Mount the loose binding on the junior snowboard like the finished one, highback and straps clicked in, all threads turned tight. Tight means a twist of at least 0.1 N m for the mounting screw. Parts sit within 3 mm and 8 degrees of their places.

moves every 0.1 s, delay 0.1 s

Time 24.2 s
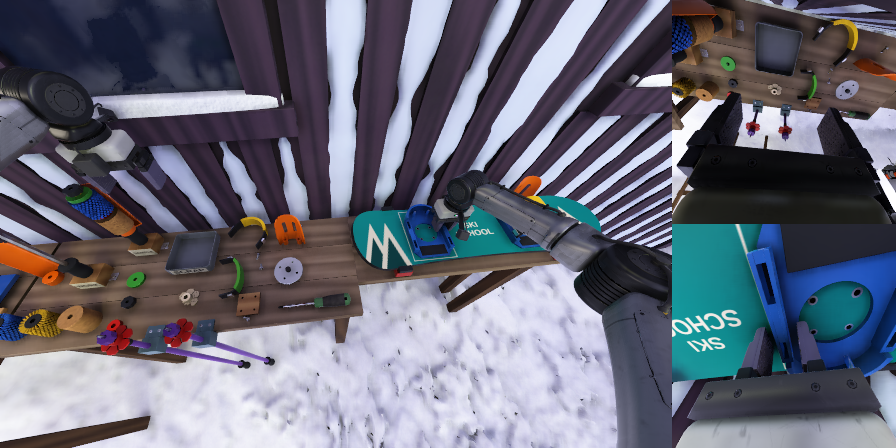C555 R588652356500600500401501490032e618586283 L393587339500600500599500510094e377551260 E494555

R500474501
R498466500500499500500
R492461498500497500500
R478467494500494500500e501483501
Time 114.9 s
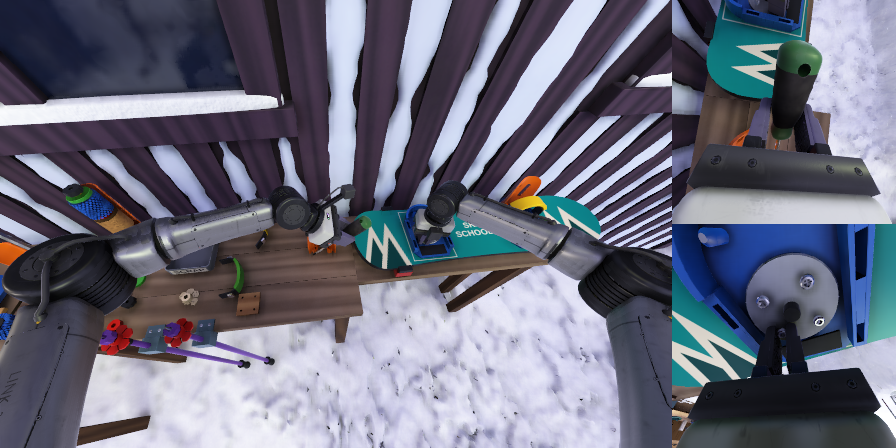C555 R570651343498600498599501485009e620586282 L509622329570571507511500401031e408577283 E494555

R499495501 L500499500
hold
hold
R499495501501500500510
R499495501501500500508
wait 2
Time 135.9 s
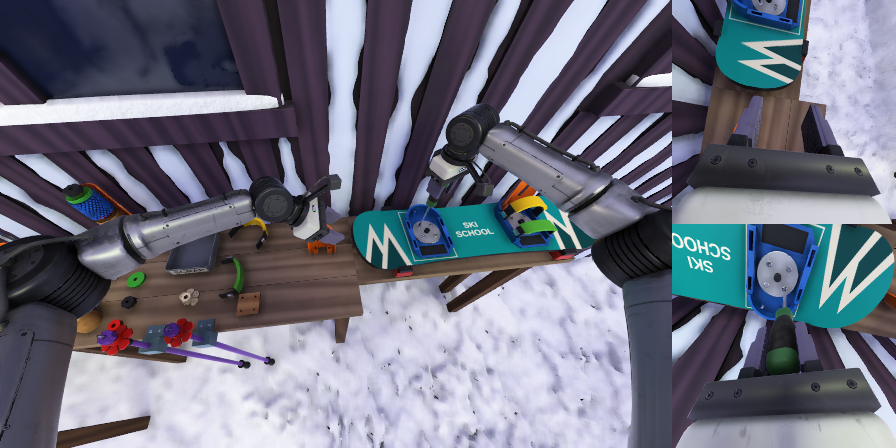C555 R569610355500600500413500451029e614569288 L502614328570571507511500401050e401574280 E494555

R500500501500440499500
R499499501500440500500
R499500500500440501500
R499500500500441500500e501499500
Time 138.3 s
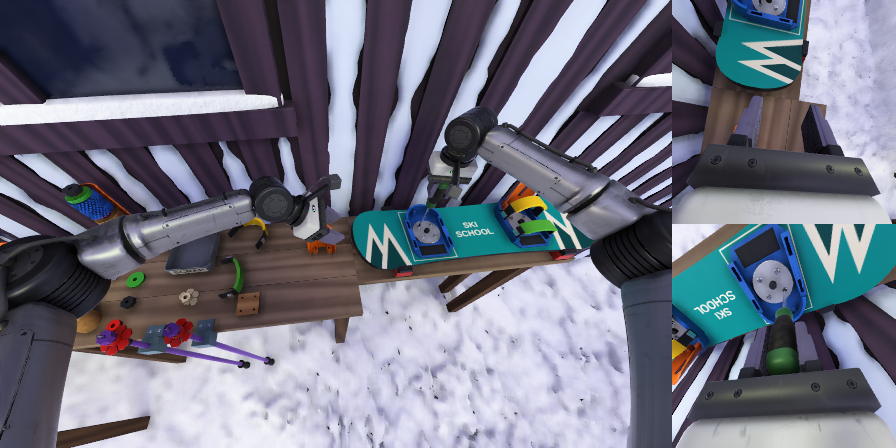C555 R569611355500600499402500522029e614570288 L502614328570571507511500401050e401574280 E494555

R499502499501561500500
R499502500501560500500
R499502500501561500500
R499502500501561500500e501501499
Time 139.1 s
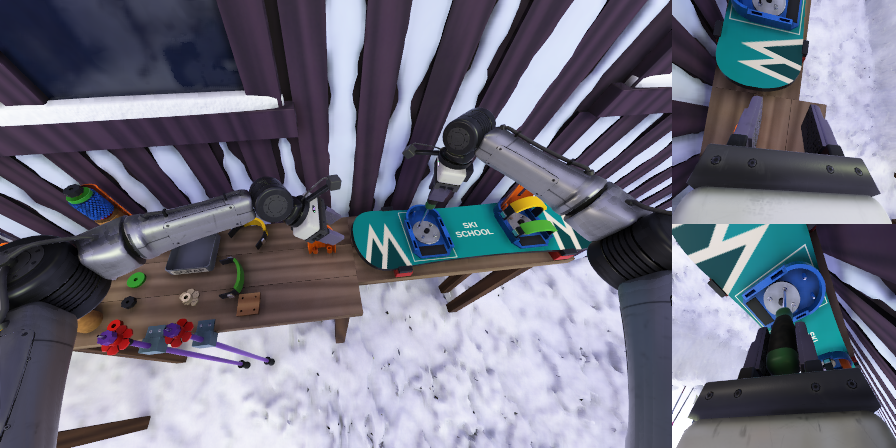C555 R568612355501600500536500593029e614571288 L502615328570571507511500401050e401574280 E494555

hold
R500502500
R499502500501500500500
hold
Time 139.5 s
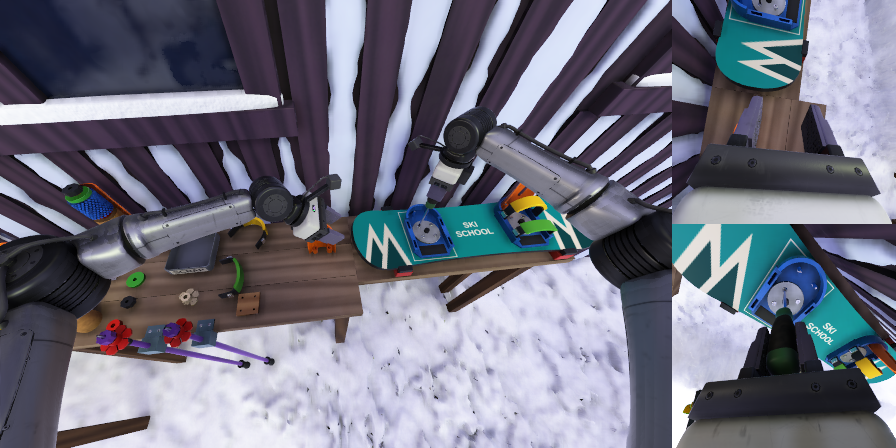C555 R569611355500600500555500583029e614570288 L502614328570571507511500401050e401574280 E494555

R500498500
R500495500500496500500
R500494500500476500500
R500497500500455500500
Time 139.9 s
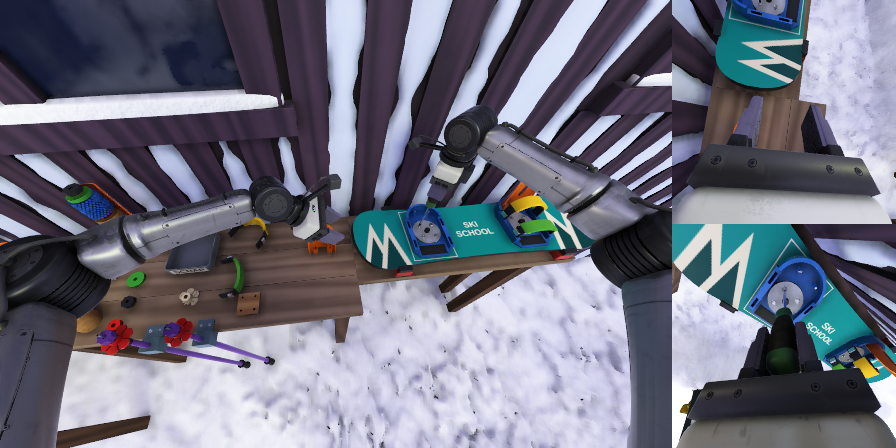C555 R569611355500600500554500584029e614570288 L502614328570571507511500401050e401574280 E494555

R501500500500443500500
R502500500500440500500e501497500
R501500500500439500500
R501499501500440500500
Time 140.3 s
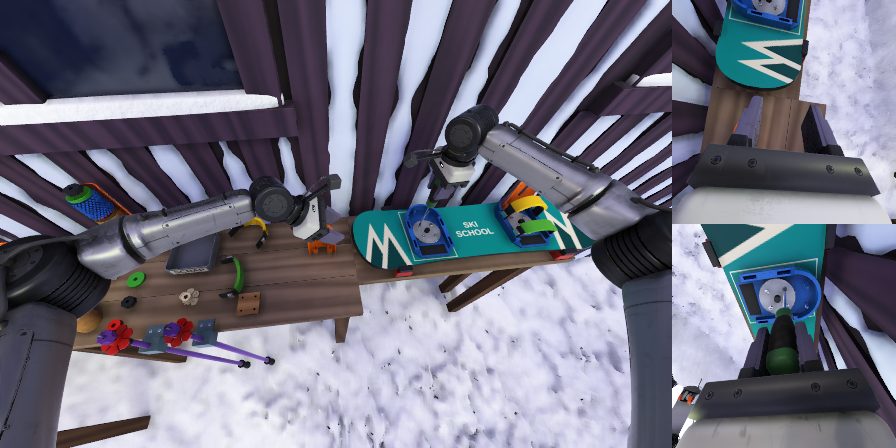C555 R569610355500600500474500596029e615570288 L502614328570571507511500401050e401574280 E494555

R500500501500440500500
R500500501500441500500e500499500
R501500501500440500500
R501500501500440500500
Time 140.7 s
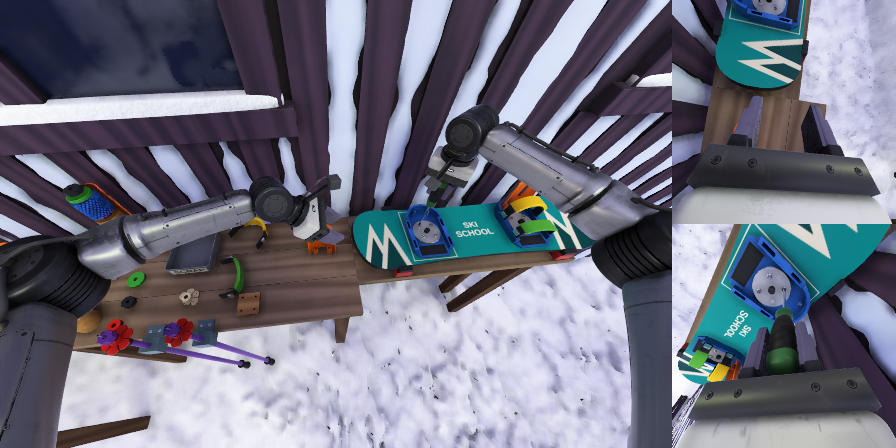C555 R569610355500600500410500544029e615570287 L502614328570571507511500401050e401574280 E494555

R500500501500440499500e499498501
R499500500500440499500
R499499501500440500500
R500500501499440500500
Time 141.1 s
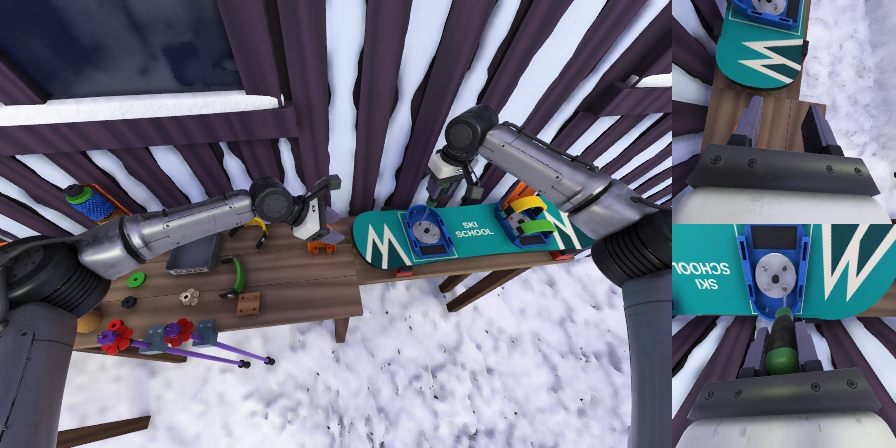C555 R569610355500600500408500461029e614569288 L502614328570571507511500401050e401574280 E494555

R500500501500440500500e500497501
R499500500500439500500
R500499500500439500500
R499500500500440500500
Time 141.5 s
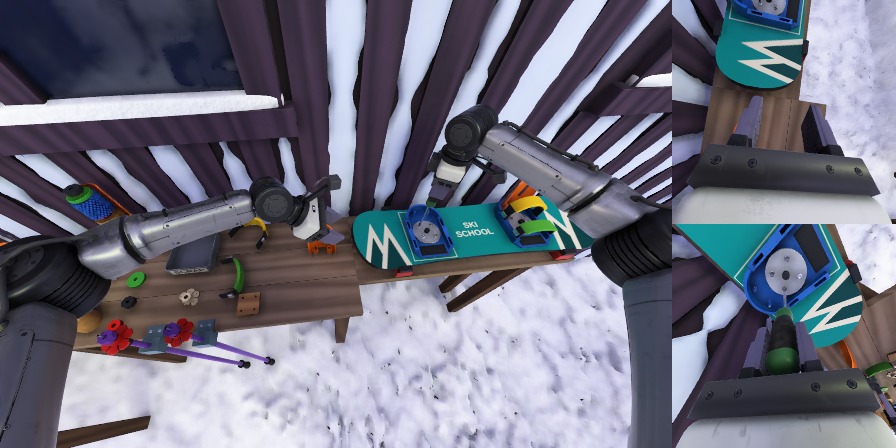C555 R569610356500600500470500405029e614569288 L502614328570571507511500401050e401574280 E494555

R499500501500440500500e500498500
R499500500500440500500
R500499500500440500500
R500500500500444500500
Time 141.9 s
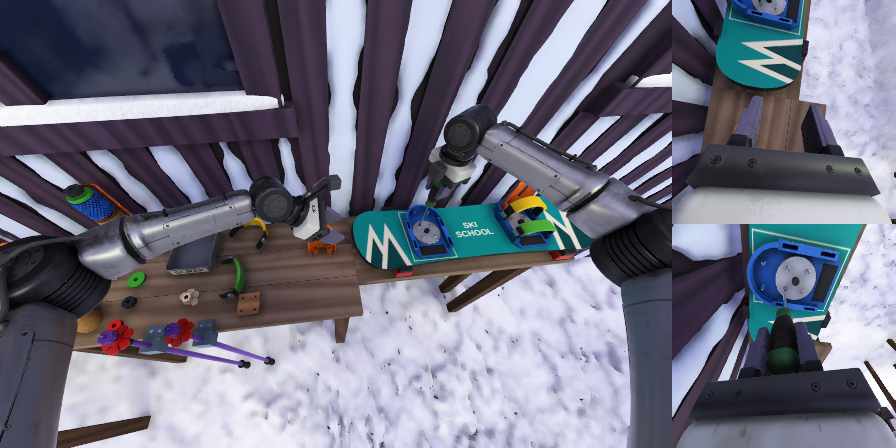C555 R569611356500600500552500415029e614569288 L502615328570571507511500401050e401574280 E494555

R500503500500464500500
R499506500500489500500
R500505500500521500500e501500499
R500503500501546500500e501497500
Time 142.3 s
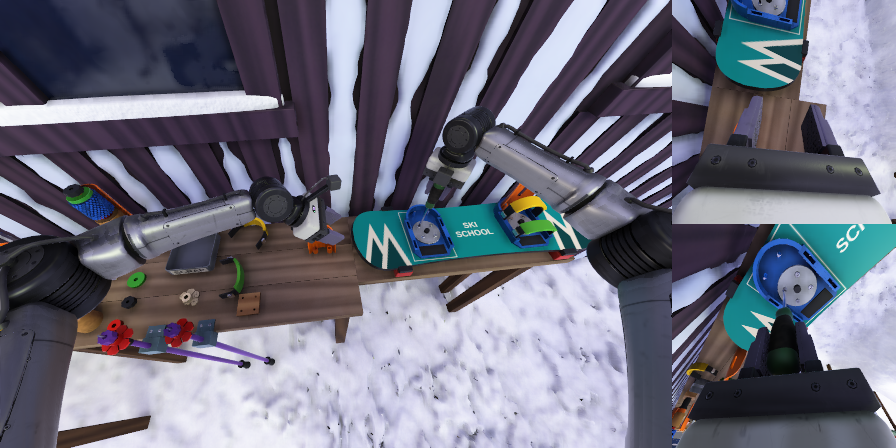C555 R569612356500600500582499443029e614570288 L502615328570571507511500401050e401574280 E494555

R501502500501558500500
R501502500501560500500
R501502500501560500500
R501502500501560500500
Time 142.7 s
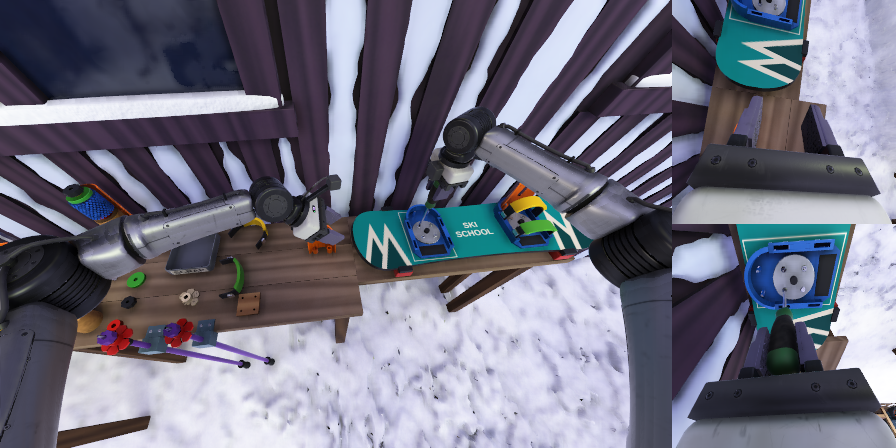C555 R569612356500600500524500403029e614570288 L502615328570571507511500401050e401574280 E494555

R501502500501560500500e501499500
R501502500501560500500
R500502500501561500500
R500502500501561500500
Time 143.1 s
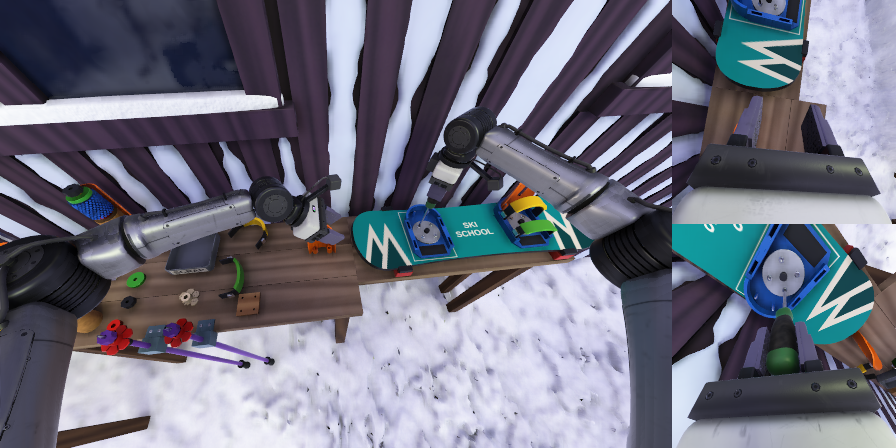C555 R569612356500600500434500425029e614570288 L502614328570571507511500401050e401574280 E494555

R500502499501560500500e501500500
R500502499501561501500
R500502499501561501500
R500502500501561500500
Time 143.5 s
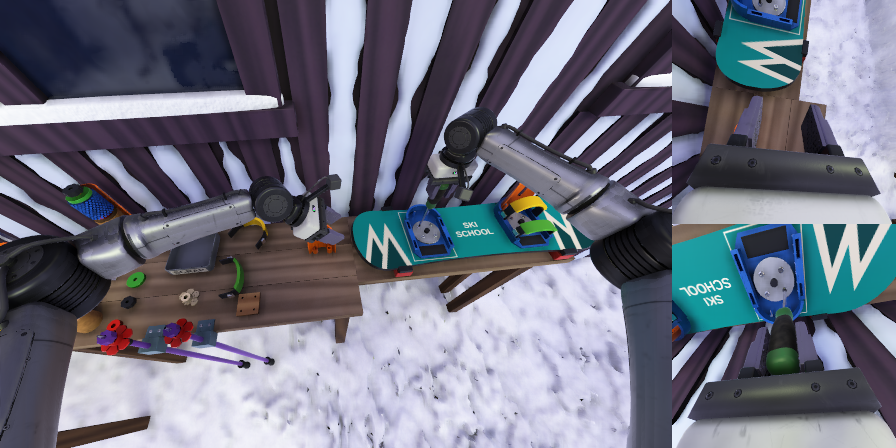C555 R569612355500600500400500501029e614570288 L502614328570571507511500401050e401574280 E494555

R499502500500560500500e500500500
R499502500501560500500
R499502499501561500500
R499502500501561500500e501501499
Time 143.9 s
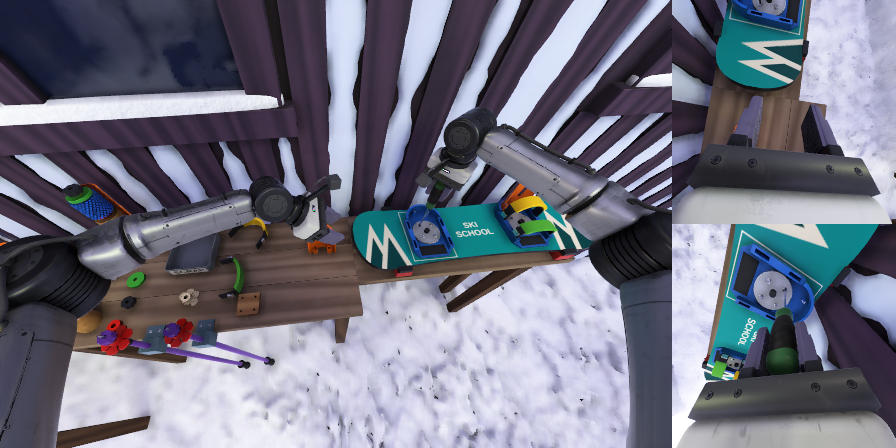C555 R569612355501600500435501576029e614570288 L502614328570571507511500401050e401574280 E494555

R499502500501561500500
R499502500501560500500
R499502500501560500500e501501499
R500502501501557501500
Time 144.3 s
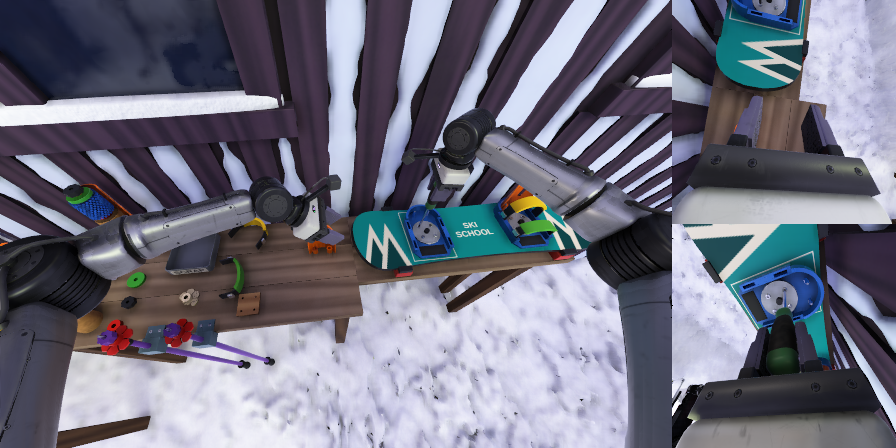C555 R569612355501600500515500599029e614571288 L502615328570571507511500401050e401574280 E494555

R500502501501537501500
hold
hold
hold
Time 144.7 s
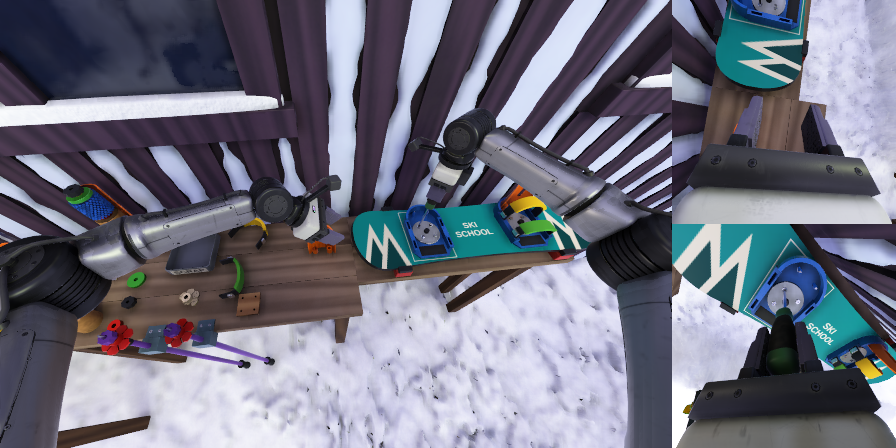C555 R569612355500600500555500583029e614572288 L502615328570571507511500401050e401574280 E494555

R499498500
R499495500501496500500
R500494500500476500500
R501497500500455500500
R501499500500443500500e501496500
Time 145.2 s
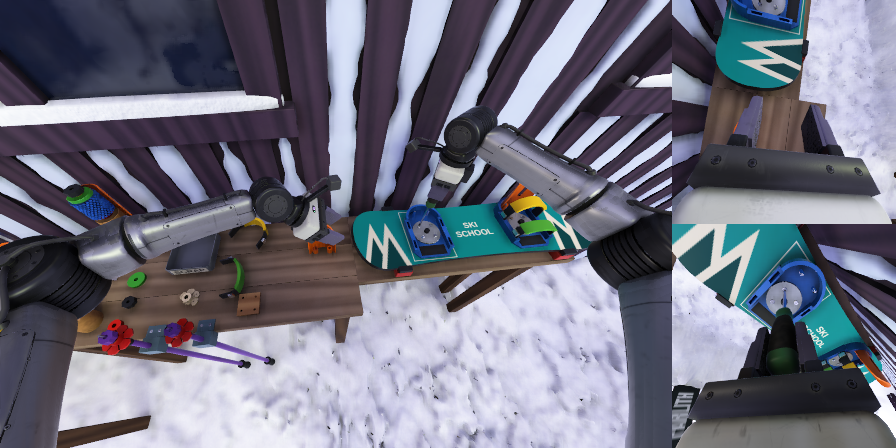C555 R569611355500600500536500593029e614571288 L502615328570571507511500401050e401574280 E494555

R501500500500441500500
R501499501500440500500
R501500501500440500500
R501500501500440499500e500497500
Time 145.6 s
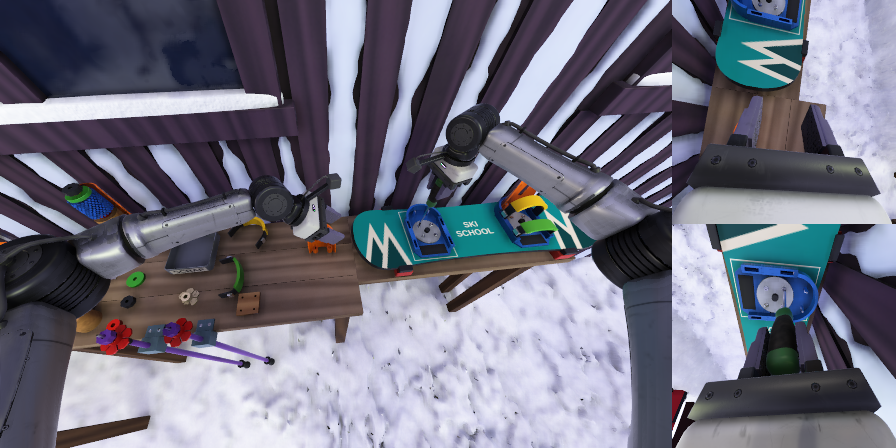C555 R569610355500600500454500589029e615570287 L502614328570571507511500401050e401574280 E494555

R501500500500440499500
R500500500500440500500
R500501501499440500500
R500500501500440500500e500498500
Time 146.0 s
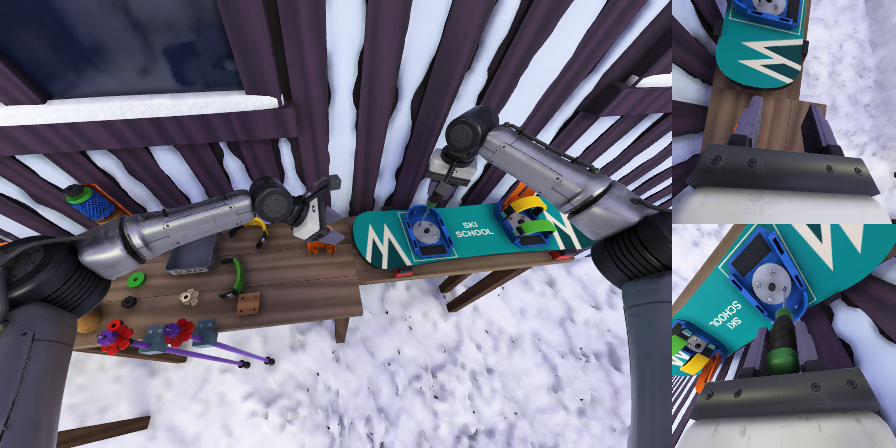C555 R569611355500600500403500523029e615570287 L502614328570571507511500401050e401574280 E494555

R500499501500440500500
R500499501500440500500
R500500501500440500500
R499500501500440500500e499498501
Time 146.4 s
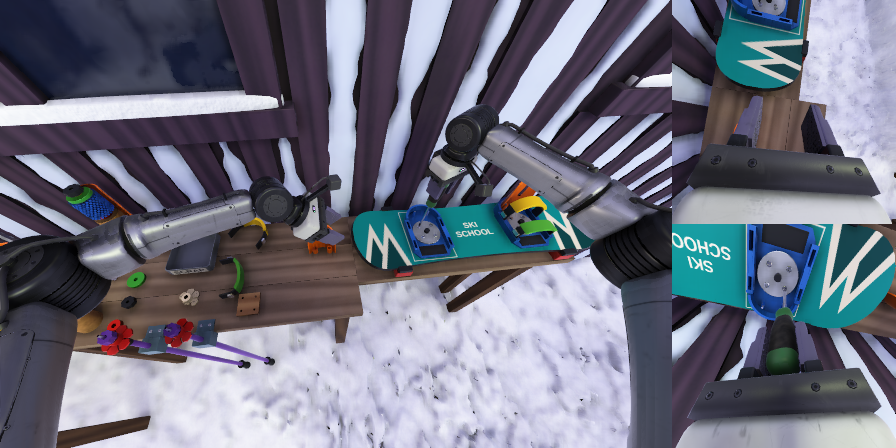C555 R569610356500600500413500451029e614570288 L502614328570571507511500401050e401574280 E494555

R499500500500440499500
R499500500500440499500
R499500500500440500500
R499500500500440500500e501497500
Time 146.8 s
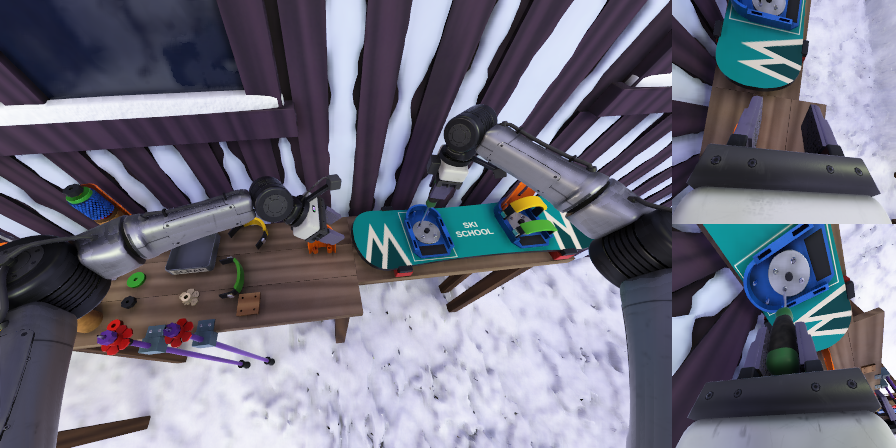C555 R569611356501600500491500400029e614570288 L502614328570571507511500401050e401574280 E494555

R500500500500440500500
R500499500500440500500
R500500500500444500500
R499503500500464500500
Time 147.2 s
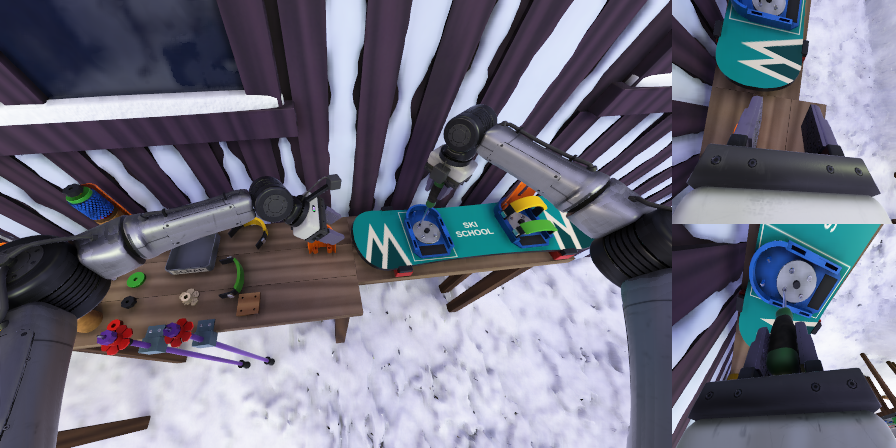C555 R569610356500600500569500428029e614569288 L502614328570571507511500401050e401574280 E494555

R500506500500490500500
R500505500500521500500e501500499
R500503501500544500500e500498500
R501502501500556500500
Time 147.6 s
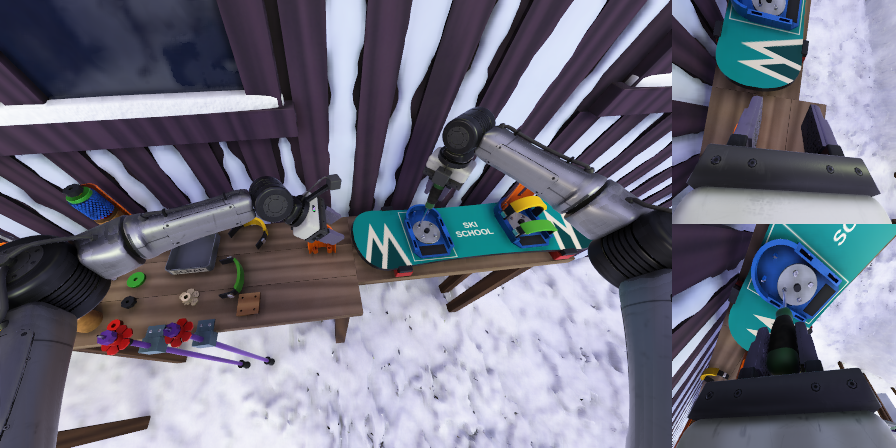C555 R569612356500600500570500428029e614570288 L502614328570571507511500401050e401574280 E494555

R501502500501559500500
R501502499501560500500
R501502500501560500500e501499500
R500502500500560500500
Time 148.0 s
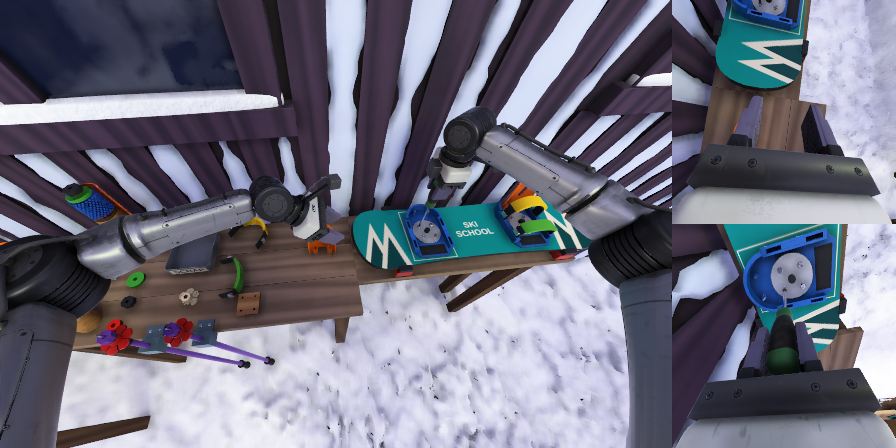C555 R569611356500600500505500400029e614570288 L502614328570571507511500401050e401574280 E494555

R500502500501559500500
R500502499501560500500
R501502499501560501500
R500502500501560501500e501500500
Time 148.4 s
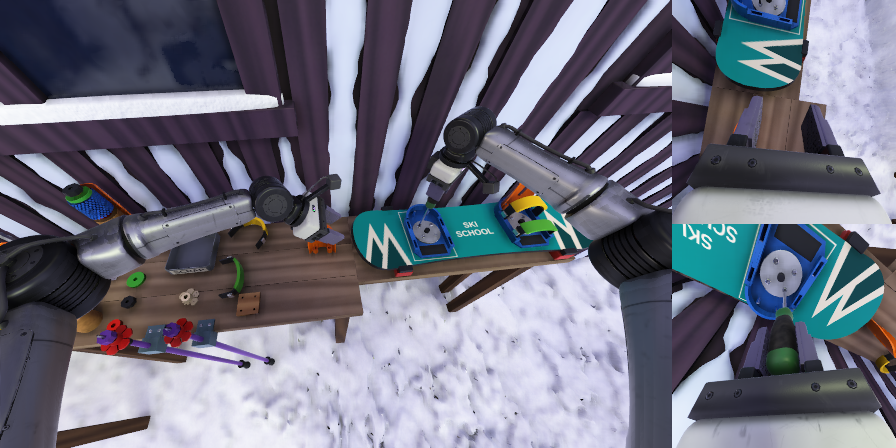C555 R569612356501600500429500429029e614570288 L502614328570571507511500401050e401574280 E494555

R500502500500560500500
R499502500501559500500
R500502499501559500500
R500502499501559500500e501500500
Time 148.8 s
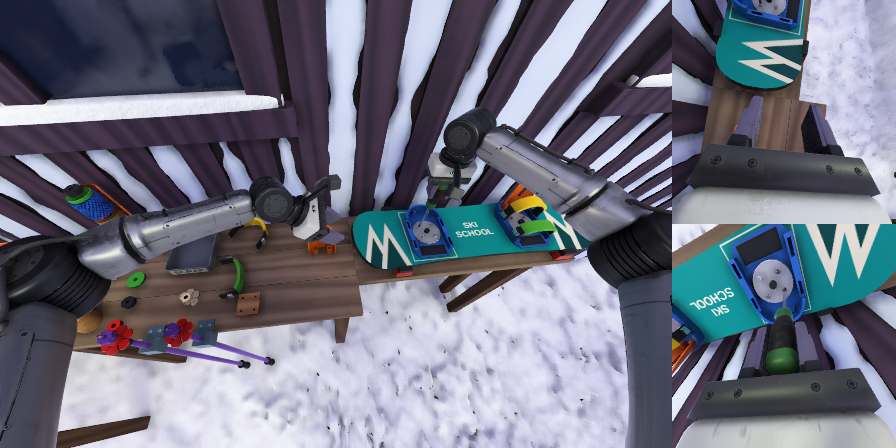C555 R569612355501600500401501516029e614571288 L502614328570571507511500401050e401574280 E494555

R500502500501560500500
R499502500501560500500
R499502500501559500500e501502499
R499502500501559500500
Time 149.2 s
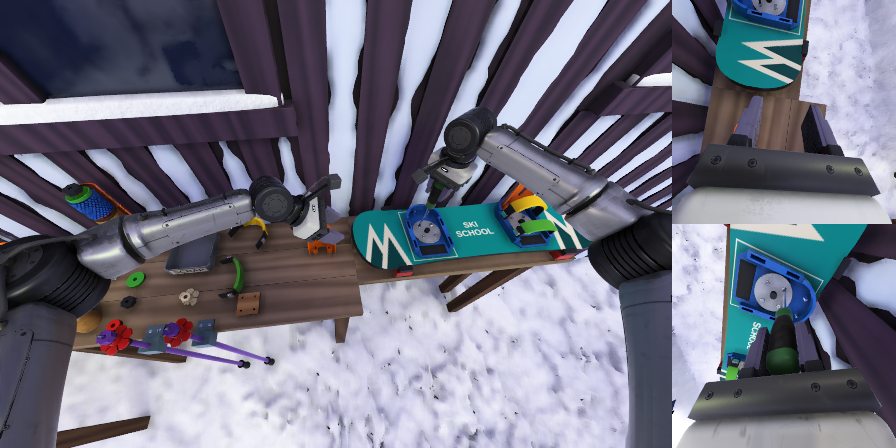C555 R569612355500600499446501584029e614571288 L502614328570571507511500401050e401574280 E494555

R499502500501560500500
R499502500501560500500e501501499
R499502500501556500500
R500502500501536500500
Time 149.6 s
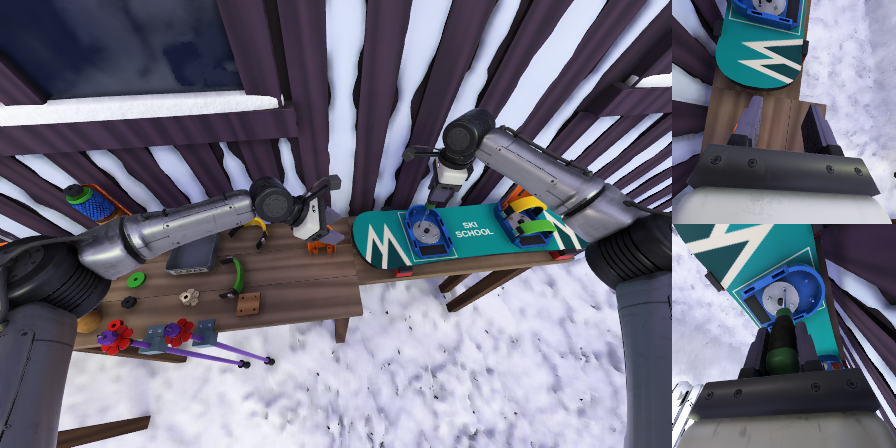C555 R569612355500600500526500596029e614572288 L502615328570571507511500401050e401574280 E494555

hold
hold
hold
R500498500
R500495500500497500500
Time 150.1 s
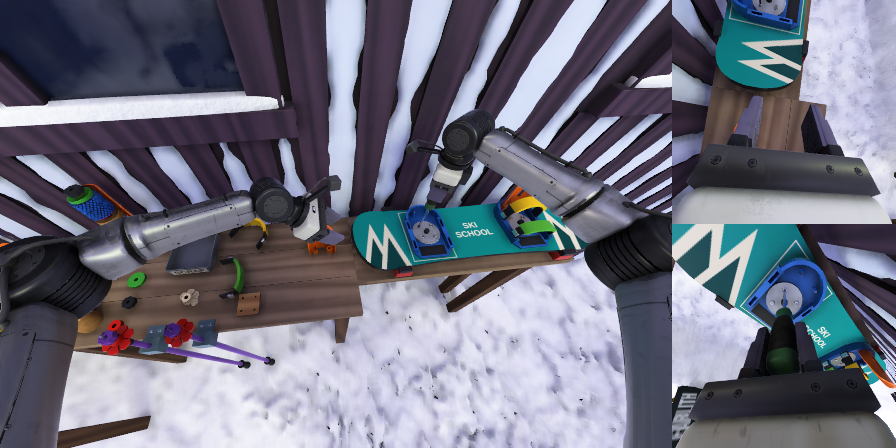C555 R568612355500600500546500589029e614572288 L502615328570571507511500401050e401574280 E494555

R500494500500479500500
R501496501500459500500e501496500 Le500499500
R501500501500448500500e501497499
R501500500500445500500
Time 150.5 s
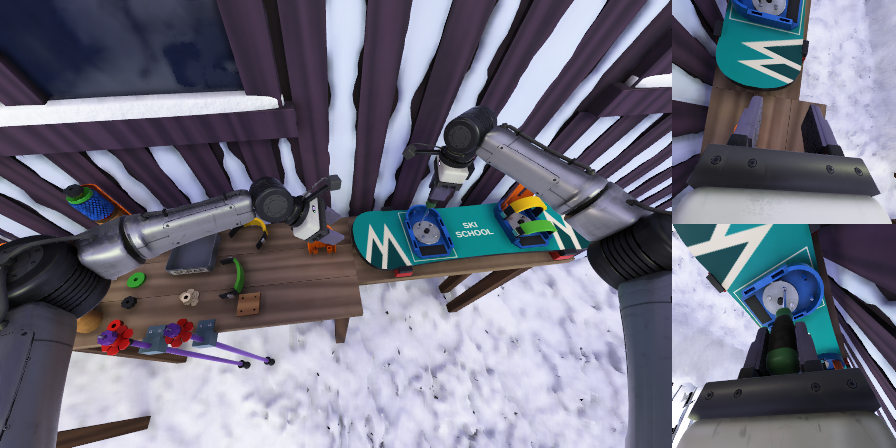C555 R569611355500600500519500598029e614571288 L502615328570571507511500401050e401574280 E494555

R501500500500445500500
R501501500500445500500
R501500500499445500500e500498500
R500500500499449500500
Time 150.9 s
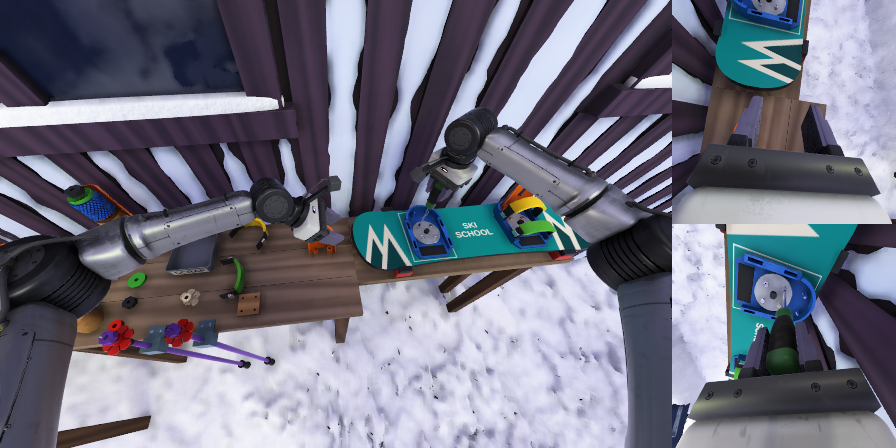C555 R569612355500600500436500577029e615572287 L502615328570571507511500401050e401574280 E494555

R500503501500467500500
R500506501
R500505500500507500500
R500502500500519500500
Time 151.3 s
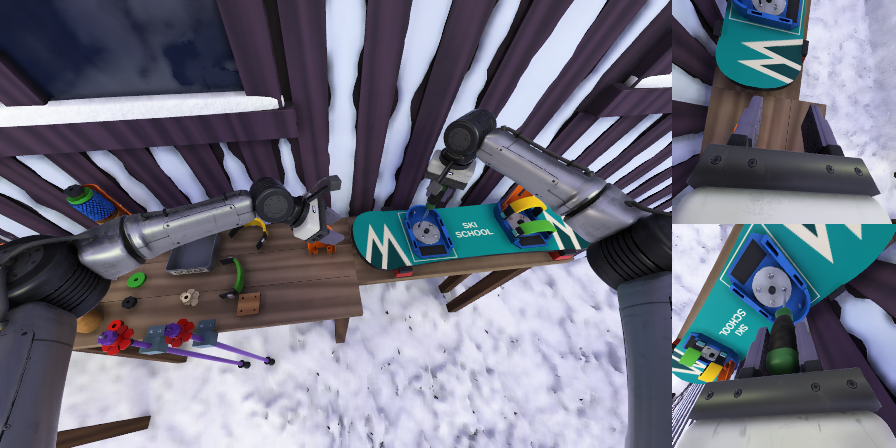C555 R569612355500600500412500548029e615572288 L502615328570571507511500401050e401574280 E494555

R499502500501524500500
R499502499501524500500
R500502500501516500500e501497500
R500502500
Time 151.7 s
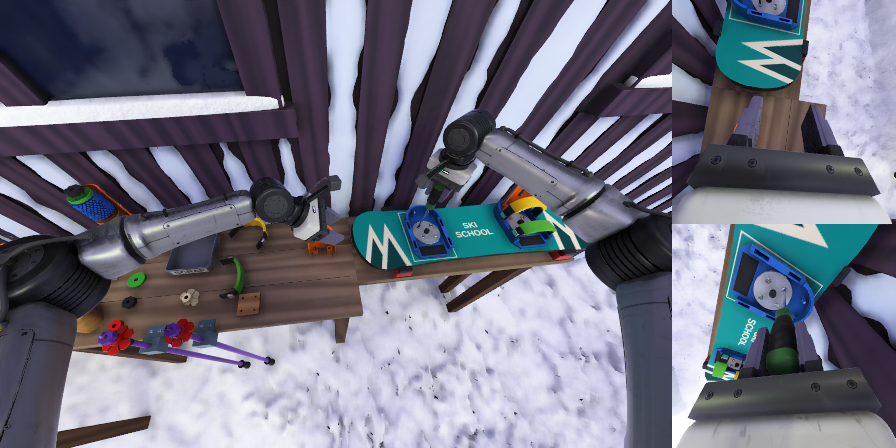C555 R569612355501600500428501569029e614572288 L502615328570571507511500401050e401574280 E494555

R500502500500503500500
hold
hold
R500495500
R501488500500498500500
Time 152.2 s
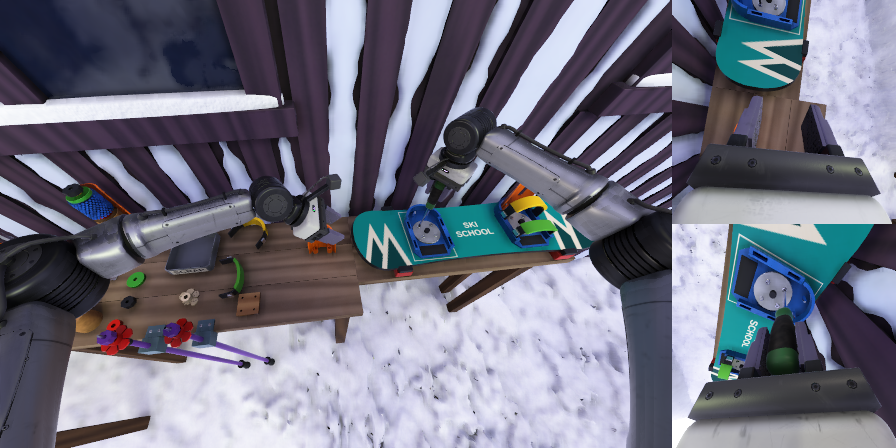C555 R569612355501600500432501573029e614570288 L502614328570571507511500401050e401573280 E494555

R503486501500478501500
R505491502500455500500
R506499502500443500500
R505501500500441500500e503498499
